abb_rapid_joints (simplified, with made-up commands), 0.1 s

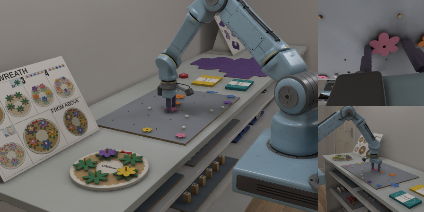R joints 22 46 11 99 -23 41 -27, 576 -138 22, 0 1 -100, 20 -98 -1, 58. Torso joints 493. Base. Camera -142 1138 563, 48 -81 -34, -86 -51 -3
MoveAbsJ [22.3,46.5,10.6,99.2,-23.0,41.3,-27.2], v10, fine, tool0;
g_MoveTo 58.3;
Set_torso [492.6];
Set_base [0.0,0.0,0.0];

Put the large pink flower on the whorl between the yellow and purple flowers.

g_MoveTo 18.2;
Set_base [0.0,0.1,0.0];
